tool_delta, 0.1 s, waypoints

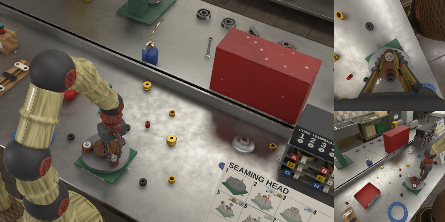R -128 1362 1029, 0 100 0, -87 -1 -50, 27. Base. Camera 1467, 4 73 68, 100 -5 0

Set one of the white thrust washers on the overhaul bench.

R501497471500500500492 B501500500
